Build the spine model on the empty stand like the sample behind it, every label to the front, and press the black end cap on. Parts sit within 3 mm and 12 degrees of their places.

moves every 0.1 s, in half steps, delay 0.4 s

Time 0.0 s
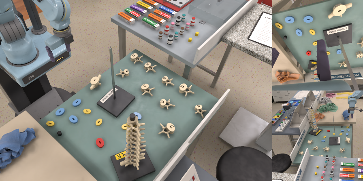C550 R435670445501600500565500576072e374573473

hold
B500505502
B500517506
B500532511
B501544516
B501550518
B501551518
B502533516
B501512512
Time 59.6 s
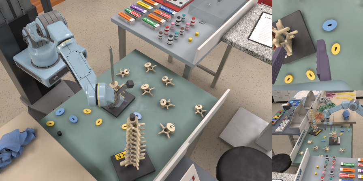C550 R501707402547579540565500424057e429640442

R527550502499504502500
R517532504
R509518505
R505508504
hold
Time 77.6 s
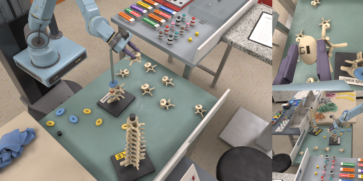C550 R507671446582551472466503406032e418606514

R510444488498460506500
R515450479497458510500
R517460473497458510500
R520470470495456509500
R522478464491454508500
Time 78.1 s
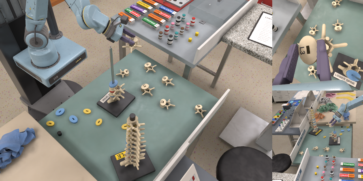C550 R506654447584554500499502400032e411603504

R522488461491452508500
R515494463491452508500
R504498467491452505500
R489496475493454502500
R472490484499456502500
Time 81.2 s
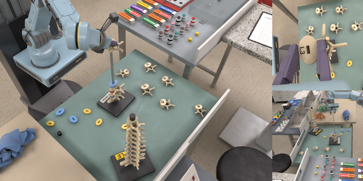C550 R487642429546564562580499440032e421616467

R500516500
R500532500
R500552500
R500572500
R500592500
R500606500
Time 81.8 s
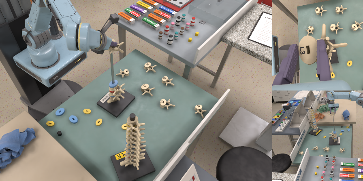C550 R487645429546564562580500441032e422616467

R500610500
R500610500
R500606500
R500592500
R500572500
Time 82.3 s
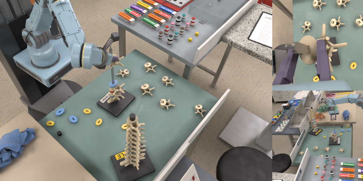C550 R487668429546564562580499441032e426619467

R498554499499502502500e522520495
R498536499
R500520500500500500513
hold
hold
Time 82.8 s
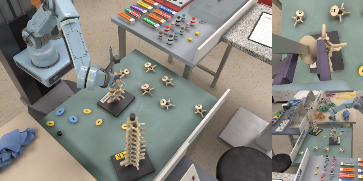C550 R488693429546564562580499441032e433626463

hold
R500500500
hold
hold
R498494493
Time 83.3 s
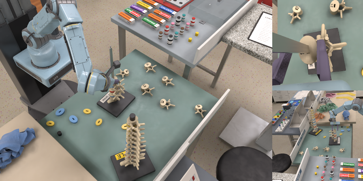C550 R487697428546564561580500440045e434627463

R496488486
R486478476
R474472465499498502503
R453478450495492503500
R436494439491488505509
R423518433489488507500
R419538432488488511500
R419558438488492511500
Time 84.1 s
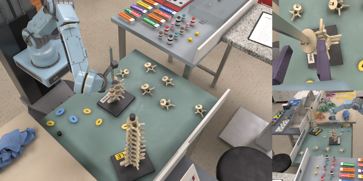C550 R483692422545565561581500441048e430627458

R423570449488494508500
R425578456489494507500
R427580460491494505500e497532463
R431578464493496502500e498534465
R439576470493496502500
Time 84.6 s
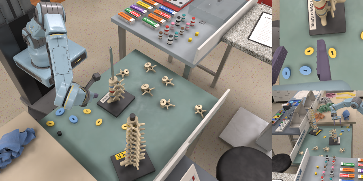C550 R462701405533575558586501449056e424632446

R454566480493498502500
R471552488
R484536497497498500500
R495522503
R500510503499500502500
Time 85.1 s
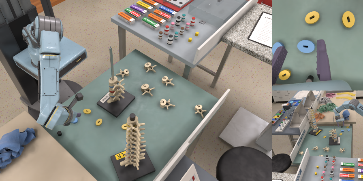C550 R444722395528580553589500454056e423640437

hold
hold
hold
R503506505
R504514511500498500500
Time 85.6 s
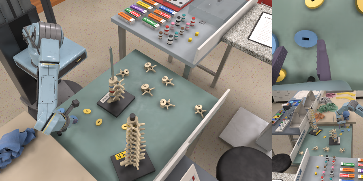C550 R441730394528581552589499454056e424643435

R507522516
R510524516
R508520512
R504514508500500500460
R501506506500500500460
R502502501500500500460
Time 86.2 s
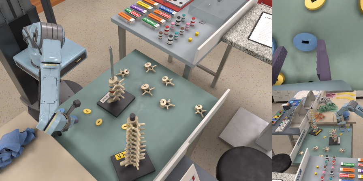C550 R442733397527581552589499455056e426644436

R500500500500500500460
R500500500500500500490
R500500500500500500490
R500498500500500500490
R502486501500502500500
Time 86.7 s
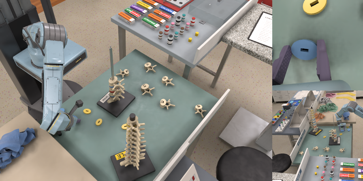C550 R443735398527581552589499455045e426644436

R503470503500506500500
R509444508497514500500
R514422514496518502500
R520404519496522502500
R523398522496526502500
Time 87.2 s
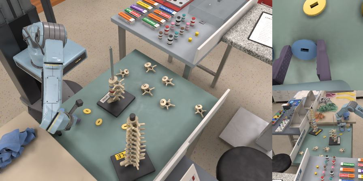C550 R443732399528581551588499453044e426642437

R525396523495526503500
R525396523495526503500e490442575
R528394523497528503500
R529396524497528503500
R531396526497530503500
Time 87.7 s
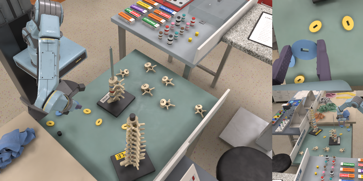C550 R449707404537584540576498435044e423625454

R532396527497532500500
R536396525498534499500
R539398525501536498500
R544398526503538497500
R544404526501540496500
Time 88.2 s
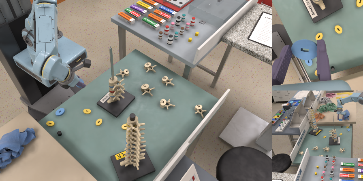C550 R457678411544586527555498416044e418611474

R546414526502544494500
R548426524501546493500e491488552
R549440520501546493500e496492549
R547454521502546494500
R543474517501544496500
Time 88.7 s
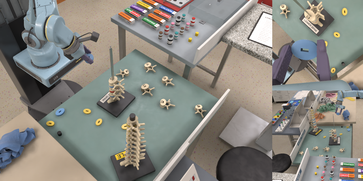C550 R468651418554584510520498402044e411604489

R538490516500542497500
R528502510500536497500
R516510506500528497500
R506512502501518498500
R503510500500510500500
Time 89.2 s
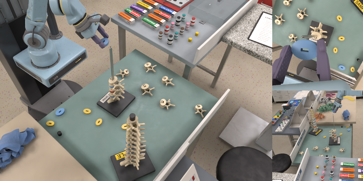C550 R480641423557581487479499402044e412603501

R500506500500504500500
hold
hold
hold
R501504498
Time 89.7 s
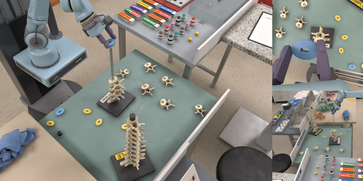C550 R483643424555580478464500407044e413604506

R503508500500498500500
R502512501
R499512502
R500512500
R500510500
hold
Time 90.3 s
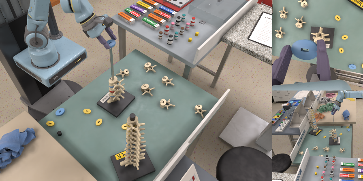C550 R483645424556580479464500407044e414604505

hold
hold
R500512500
R500524500
R500540500
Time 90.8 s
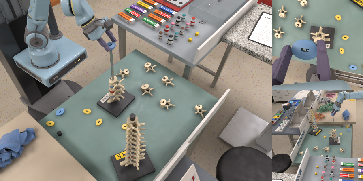C550 R483647424556580479465500407044e414604505

R500556500
R500578500
R500592500
R500602500
R500600500
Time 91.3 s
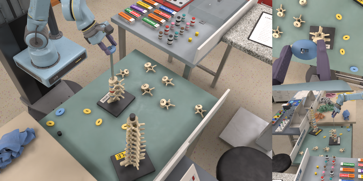C550 R483655424556580479465500407044e415604505

R500594500e538520485
R500588500
R500570500
R498552499
R500534500
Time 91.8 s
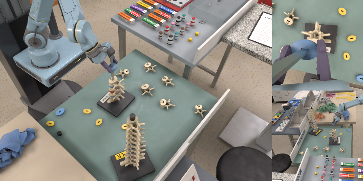C550 R483682424556580479465500406044e423608502

R500520500502500501513
hold
R500502500500500500500
hold
hold
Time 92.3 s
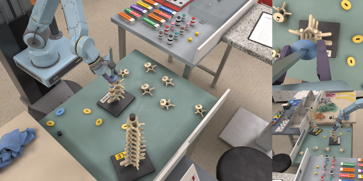C550 R483695424555581479465500406045e428611499

hold
R494494501
R487486500
R475466505
R463448513502502501500
R451440524503508505500
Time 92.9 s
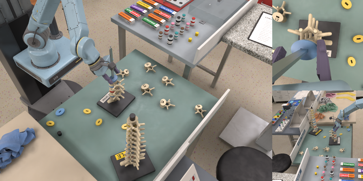C550 R483695424555581479465500406058e428611499

R448442532505514509500
R452458538507518511500e435474540
R460474539507522511500e440480531
R472488539505522509500e447484526
R484498544503522505500e464492530
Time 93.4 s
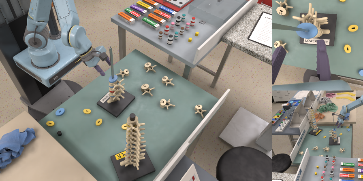C550 R472682429551583478460501409058e413604505

R497506547503520503497e494502547
R516520550500518497500e515508554
R536534551495514491500e526512547
R554550542493508489500e546520536
R570560532493504489500e562524516
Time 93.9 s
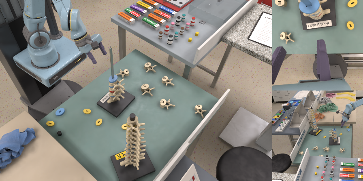C550 R465679440541587474442503418057e402600515

R577568517494502492500e572528498
R576572509494500495500e577530483
R577576504495498496500e580534473
R578578497497498497500
R579578493
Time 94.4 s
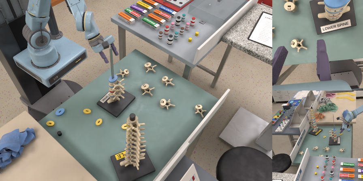C550 R481693450546582466436504423055e416606522

R577576492497496500500
R573572491
R570570488
R556556489500498500500
R542542491
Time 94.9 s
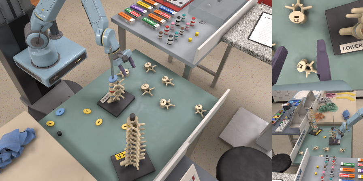C550 R502714450548580463437502422055e440620517

R528528492500500500500
R516518493
R507508495
hold
hold
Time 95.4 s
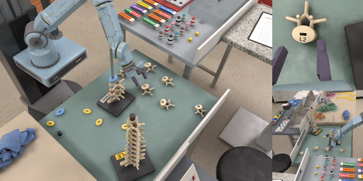C550 R515728447547580463437501422055e455634516

R505506497
R511516493
R515524492
R515524492500498500500e521528497
R512520492e517524498
R508512494e510514498
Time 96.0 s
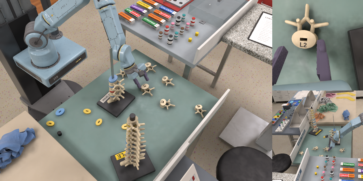C550 R517730446547580463437501422055e457637515

Re504506498
hold
R500500500500500500460
R500500500500500500460
R500500500500500500460
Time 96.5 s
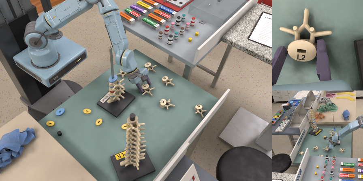C550 R520735444547580464438501421055e460642514

R500500500500500500490
R500500500500500500490
R500500500500500500490
R500498500
R500488500
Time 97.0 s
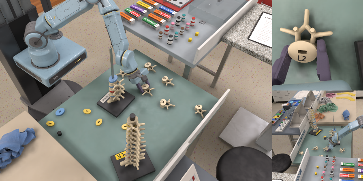C550 R520735444547580464438501421043e461642514

R498472499500498500500
R493446496
R487422494500496500500
R482404493498496499500e452444507
R480396493498496499500e452450520
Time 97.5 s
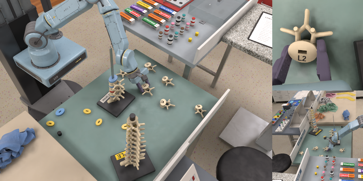C550 R520732444548580464439501421043e459639513

R478394492
R476394488500498500500
R477394486498498499500
R477396486498498499500
R477394486
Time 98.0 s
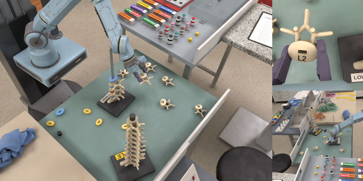C550 R515707442549580465441501419043e446625516

R476398485500498500500
R476396482500496500500
R475394480
R472396477500496500500
R469404474502494501500
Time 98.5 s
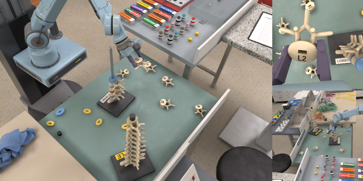C550 R508678438551579465443501418043e434616518

R462406468502494501500
R454414464500492503500
R447440466500486503500
R440464469502482501500
R445486478500482500500
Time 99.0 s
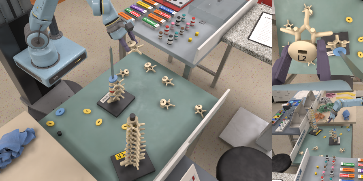C550 R499650432552580468447501415043e424609513

R455502486500484500500
R472512493500488500500
R485514496500492500500
R494508501502496501500
hold
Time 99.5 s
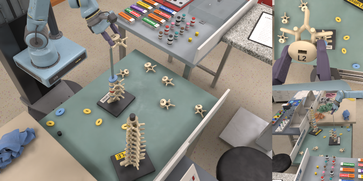C550 R485642425555580476460500408043e412603505

R501500498500500500500
hold
hold
R500502500
R500506500
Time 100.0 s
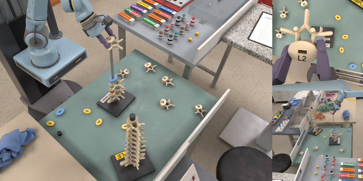C550 R482643424555580478463500407043e410603504

R500510500
R500512500
R500510500
R500508500
hold
R500502500
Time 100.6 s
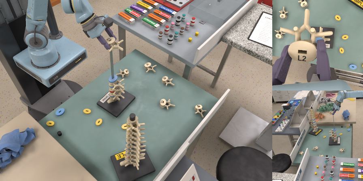C550 R483645424555580478463500407043e410603504

hold
hold
R500510500
R500522500
R500538500
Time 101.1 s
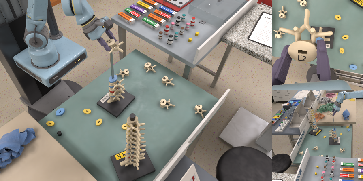C550 R483647424555580478463500407043e410603504

R500552500
R500572500
R500588500
R500596500
R500598500
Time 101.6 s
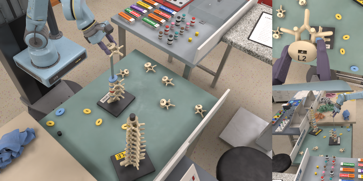C550 R483654424555580478463500407043e412603504

R500592500
R500582500
R500566500
R500550500
R500530500
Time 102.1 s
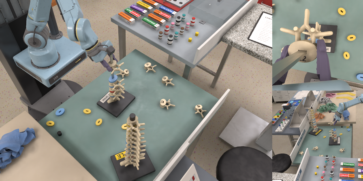C550 R483680424555580478463500407043e418606500

R500518500500500500513
R500508500
hold
R500500500
hold
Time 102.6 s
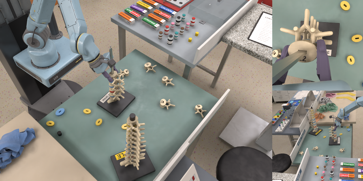C550 R483692424556580478463500407043e423609497

hold
R496492499
R488486498
R482476503
R475470505502496501500
R460470501502486504500
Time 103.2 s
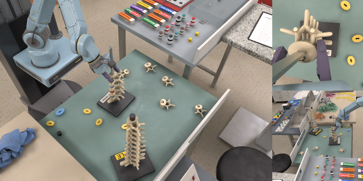C550 R483692424555580478463500407056e423608497

R444480492502474507497
R424496478504466508500
R406510466504460511495
R397522458503456513500
R398530457500454513496e507516438
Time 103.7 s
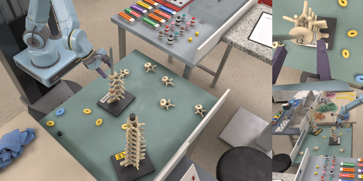C550 R473685424555582485473500404054e414604496

R407544459499454510500
R417556465498456506500
R423566467499456502500
R434570473500456497500
R436580473502456494500
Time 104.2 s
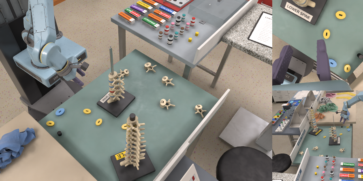C550 R448691414548587506513499401045e412607481

R438584474505456491500
R444586480506456490500
R450582485509458489500
R465568492508466494500
R478552498505474497500
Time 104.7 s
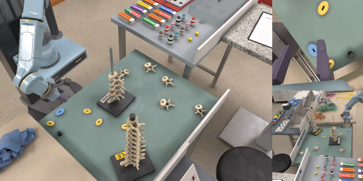C550 R429712406544586526552499415045e412618456

R493532502503482497500
R499518504501490498500
R500508503
hold
hold
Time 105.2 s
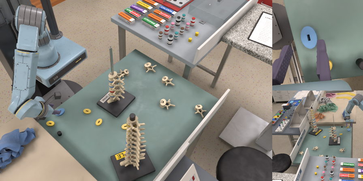C550 R420728404540581543575499434045e410630439

hold
R505506504
R508514509
R513522513
R514526514
R509520510
R505512507
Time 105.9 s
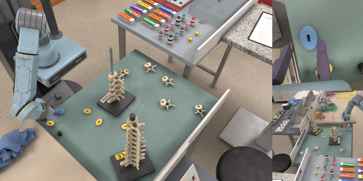C550 R421730405539581544576499435045e411631438

R502506504
hold
hold
R500500500500500500460
R500500500500500500460
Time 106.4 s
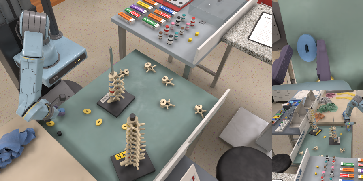C550 R423735407539581544576499435045e413633438

R500500500500500500460
R500500500500500500466
hold
hold
R500498500
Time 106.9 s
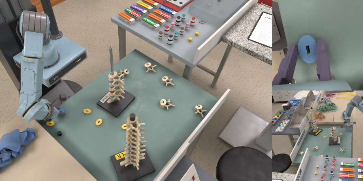C550 R423736408539581544576499435033e413633438

R502486501
R504472501
R515448504500498500500
R525424508
R534406510
R536400509
